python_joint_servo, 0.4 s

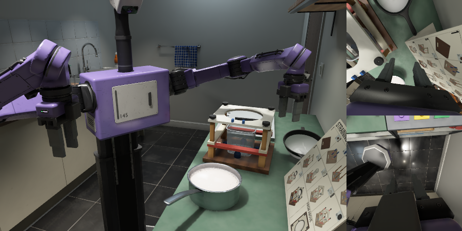R joints 106 76 104 113 41 153 115, 410 -345 302, 0 0 -100, 67 -74 0, 42. L joints 115 59 77 78 -35 -125 -38, 551 398 262, 2 -3 -100, 98 -18 2, 50. Torso joints 764. Base. Camera 1036 -460 578, -77 54 -32, 58 81 -2
right.servo_j([1.843, 1.318, 1.810, 1.967, 0.721, 2.668, 2.006])
right.gripper.move(0.042)
left.servo_j([2.010, 1.034, 1.352, 1.363, -0.603, -2.179, -0.658])
left.gripper.move(0.050)
torso.move(0.764)
base.move(0.000, 0.000, 0.000)

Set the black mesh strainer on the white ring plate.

right.servo_j([1.843, 1.319, 1.810, 1.967, 0.722, 2.667, 2.005])
left.servo_j([1.919, 1.103, 1.289, 1.311, -0.755, -1.979, -0.602])
